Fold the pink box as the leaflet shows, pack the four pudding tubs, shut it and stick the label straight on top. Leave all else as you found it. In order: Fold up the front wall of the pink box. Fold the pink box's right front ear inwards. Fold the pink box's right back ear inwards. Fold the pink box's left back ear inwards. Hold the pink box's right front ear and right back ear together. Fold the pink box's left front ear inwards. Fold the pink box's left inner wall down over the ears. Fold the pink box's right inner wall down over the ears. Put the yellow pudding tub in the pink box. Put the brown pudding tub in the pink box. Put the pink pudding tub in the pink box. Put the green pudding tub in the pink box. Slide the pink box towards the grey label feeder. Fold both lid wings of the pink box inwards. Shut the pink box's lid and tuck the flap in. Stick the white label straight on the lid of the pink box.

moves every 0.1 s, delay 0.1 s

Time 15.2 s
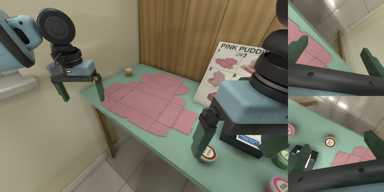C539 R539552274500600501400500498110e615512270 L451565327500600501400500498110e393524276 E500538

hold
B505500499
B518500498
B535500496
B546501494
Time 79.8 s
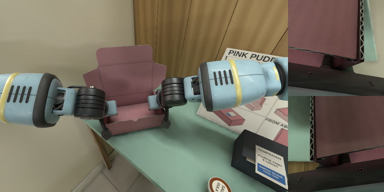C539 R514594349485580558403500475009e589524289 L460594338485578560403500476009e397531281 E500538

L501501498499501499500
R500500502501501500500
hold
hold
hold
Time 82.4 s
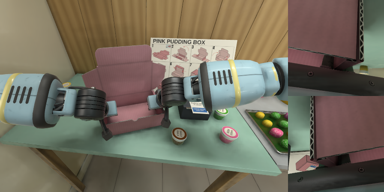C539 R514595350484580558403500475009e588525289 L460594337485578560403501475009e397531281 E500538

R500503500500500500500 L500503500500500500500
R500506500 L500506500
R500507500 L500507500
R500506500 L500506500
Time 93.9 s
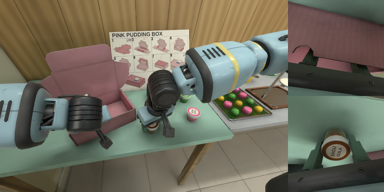C541 R507598318490598518414500449051e586519307 L452595321468579553414500449060e401530262 E484540

L499500500
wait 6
L500500499
hold
hold
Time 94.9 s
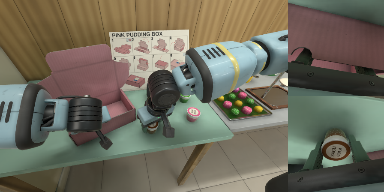C541 R507598318490598518414500449051e586519307 L452595321469579553414500449068e401530262 E484540

L500482499
R499498501 L500464498
R495487505 L496458496499503501500e493475488
R490474509 L491464493497507502500
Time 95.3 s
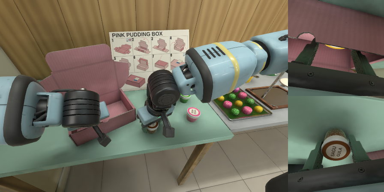C541 R507598318490598518414500449051e585519307 L452587321469579553414500449068e400526261 E484540

R488461509 L486473493495511503500
R487455508 L483483493494515504500
R478461512e483484497 L482488493493517505500
R468473518e469489501 L480489493493517505500
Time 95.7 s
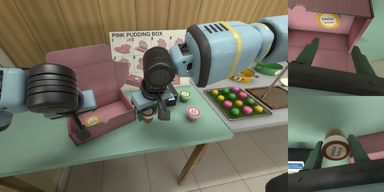C541 R503583321490598518414500449051e583514306 L446575318473581552407493463068e394519253 E484540

R459486524e459497504 L479491493492516505500
R456497526e454505505 L478491493492516505500
R455501526e453510504 L479491494493516505500
R455501526e451513502 L480489494493517505497
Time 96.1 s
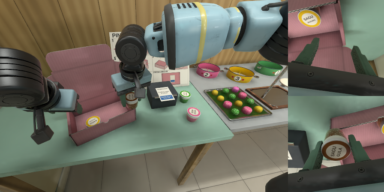C541 R487576330490598518414500449051e567512307 L438571314479585548402483488068e386518244 E484540

R455501526e449515499 L481488494493517505500
R458506525e450517496 L481489495492517505497
R469521519 L483489496492516505500
R481537511 L485489497493516505497
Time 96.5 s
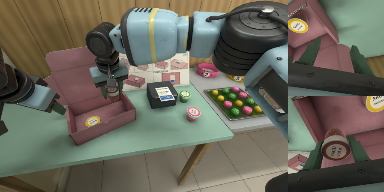C541 R468577341490598517414500449051e545518306 L429566312484589544404476515062e380517237 E484540

R493541505 L487489498493517505500
R499536502 L487488498493517505497
R500527501e499509501 L487488498493516505500
R500519500501500500517e499507501 L487488499493516505497
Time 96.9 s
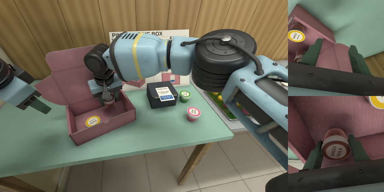C541 R462592344490598517414500449051e539528307 L423561311488592537413472541056e378517233 E484540

R500509500e501503500 L487487499493517505500
L487487499493517505497e502493498
L487488498492517505500
L487487499493517506497
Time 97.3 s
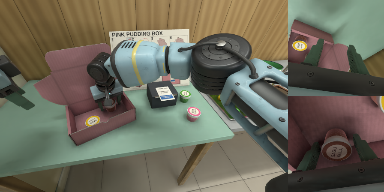C541 R463597344490598518414501449068e539529307 L418556310489595530428472564050e378515232 E484540

L487488499493517506500
L488488499493515505497
L492493499496509503500
L497498500499503501497
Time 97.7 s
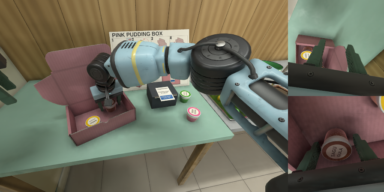C541 R462597344490598518414501449068e539529307 L412550309488597522448475582044e379514233 E484540

L499500500
L500500500500500500497
hold
R500497500
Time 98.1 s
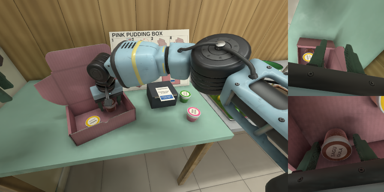C541 R462597344490598518414501449068e539529307 L411550309488597521451476584038e379514233 E484540

R500482500
R501466500500500500513
R507456499
R516456498
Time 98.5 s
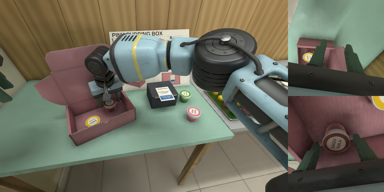C541 R463590344490598518414500449070e539526306 L411550309488597521451476584038e379514233 E484540

R531470496e534477502
R545486494499500500500e548481504
R552496493e553487504
R553500493e554493502
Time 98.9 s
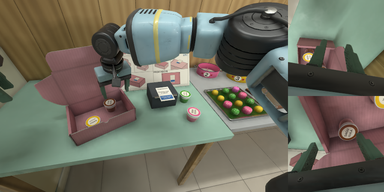C541 R475577342490598518414500449081e553517307 L411550309488597521451476584038e379514233 E484540

R552501493e553494498
R553502493e553497495
R553501493e552499492
R552501493e550500489
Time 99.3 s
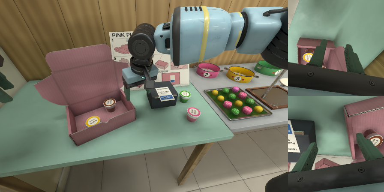C541 R498577340489598518414500449081e576514307 L411550309488597521451476584038e379514233 E484540

R552500493
R552501493
R553502493e549517484
R553502493e549521481
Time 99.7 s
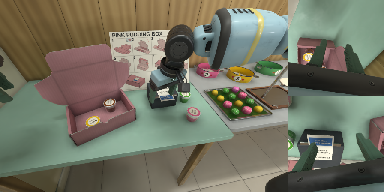C541 R520577337489598518414500449081e598516302 L411550309488597521451476584038e379514233 E484540

R551505493e544518478
R547508493e539514476
R539512494
R530514496
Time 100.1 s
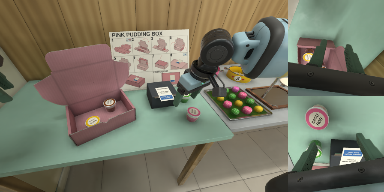C541 R542579334489598519414500449081e618523292 L411550309488597521451476584038e379514233 E484540

R517510498
R506504499
hold
hold
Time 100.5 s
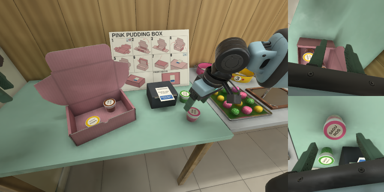C541 R550583333489598518414500449081e624528288 L411550309488597521451476584038e379514233 E484540

R500516500500500500497
R501531499
R502536498499500500497
R501530499
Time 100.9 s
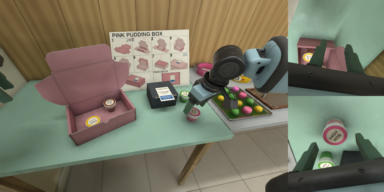C541 R551590333490598518414500449078e625530288 L411550309488597521451476584038e379514233 E484540

R500518500e499504502
Re500498500
hold
R500500499500500500497
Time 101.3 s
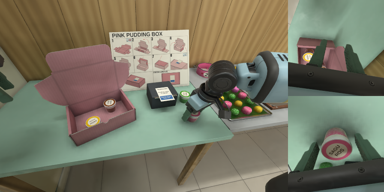C541 R551598333489598518414500449075e624532289 L411550309488597521451476584038e379514233 E484540

hold
R500500500500500500497
hold
R500500500500500500497
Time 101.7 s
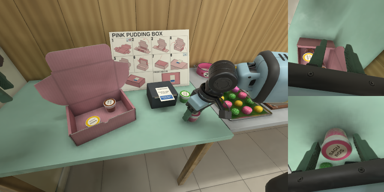C541 R551598333489598518414500449069e625532289 L411550309488597521451476584038e379514233 E484540

hold
R500500500500500500497
hold
R500500500500500500497
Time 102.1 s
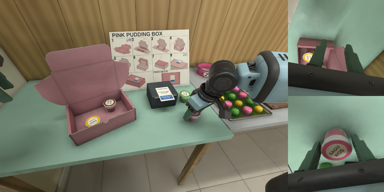C541 R551598333489598518414500449063e624532289 L411550309488597521451476584038e379514233 E484540

hold
R500500500500500500497
hold
R500500500500500500497
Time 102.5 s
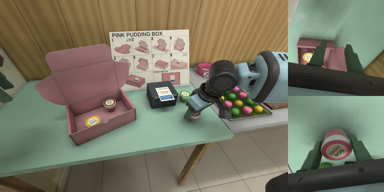C541 R551598333489598518414500449057e624532289 L411550309488597521451476584038e379514233 E484540

hold
R500500500500500500497
hold
R500500500500500500497
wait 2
R489491499
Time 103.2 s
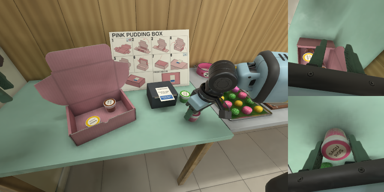C541 R551598333489598518414500449052e624532289 L411550309488597521451476584038e379514233 E484540

R476483497
R462484494
R452492492500500500497e465484524
R448495492
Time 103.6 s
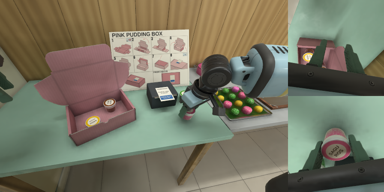C541 R542593331490598518414500449051e618529294 L411550309488597521451476584038e379514233 E484540

R448493492
R451485495
R454474498e460483513
R458467501e462479508
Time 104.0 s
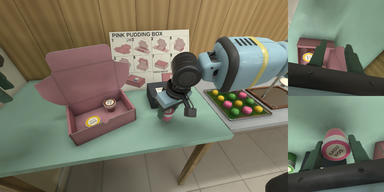C541 R520590328490598517414500449051e600523304 L411550309488597521451476584038e379514233 E484540

R460467502e463480505
R456476504
R451488505501500500500
R447496505
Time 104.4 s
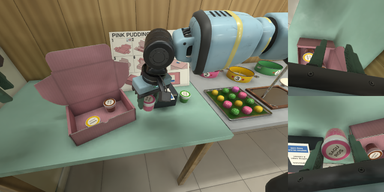C541 R501577328490598517414500449051e582516307 L411550309488597521451476584038e379514233 E484540

R446499505e447500503
R447499505e448500499
R448500505
R447500505
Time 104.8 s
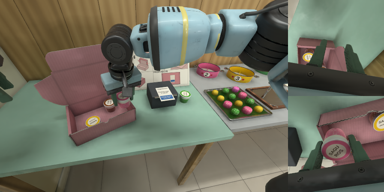C541 R479576330490598518414501449051e560516308 L411550309488597521451476584038e379514233 E484540

R447501505
R447501505
R450505505e445514481
R462520504e458518484
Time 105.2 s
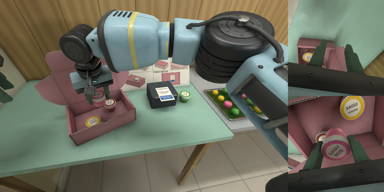C541 R456576332490598517414500449051e536521304 L411550309488597521451476584038e379514233 E484540

R476535503e473523491
R490540503
R498536501
R501527500
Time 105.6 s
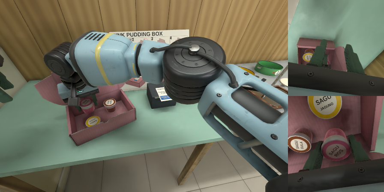C541 R444588333490598517414500449051e522530299 L411550309488597521451476584038e379514233 E484540

R501519500501500501516
R500510500
R500503500500500500500
hold
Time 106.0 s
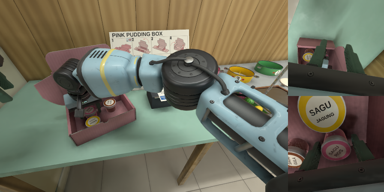C541 R444597333489598518414500449067e523534300 L411550309488597521451476584038e379514233 E484540

hold
hold
R500481500
R502462500500500500513
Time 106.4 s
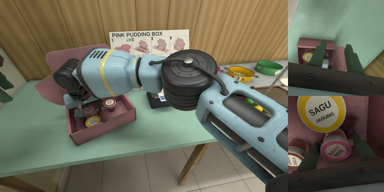C541 R444597333490598518414500449067e523535300 L411550309488597521451476584038e379514233 E484540

R509452500500499500500e511471500
R518456498500496500500e520468504
R533469495500492500500e540474513
R547485493499488500500e556483519
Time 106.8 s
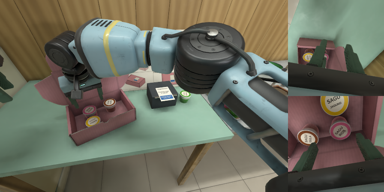C541 R449578332489598518416500446080e528524301 L411550309488597521451476584038e379514233 E484540

R555495493499487500500e563489518
R555498492499487500500e560493513
R555499491499487499500e560496508
R555499492499487499500e558499504
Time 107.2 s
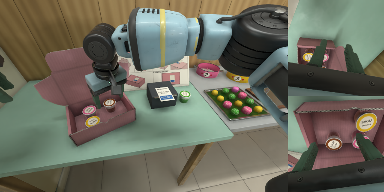C541 R472575329485598515428500431080e553518308 L411550309488597521451476584038e379514233 E484540

R555498493499487500500e559501500
R555499494499486500500e558503496
R554500502500486500500e555506493
R552502511500486499500
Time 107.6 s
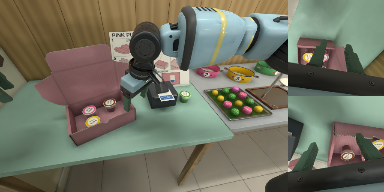C541 R496574326483598512443500418080e578518308 L411550309488597521451476584038e379514233 E484540

R549503523499487499500
R545504531499487500500
R543505536500487500500e526512493
R542505536500488499500e521509493
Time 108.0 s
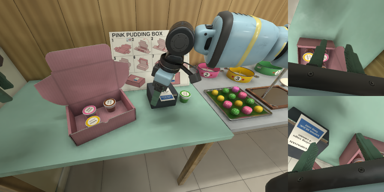C541 R516575337480598508460500408080e597524305 L411550309488597521451476584038e379514233 E484540

R542504536500488499500e516510495
R541505535500488500500e513511496
R542507533500489500500e512511496
R542511528500491499500e511511496
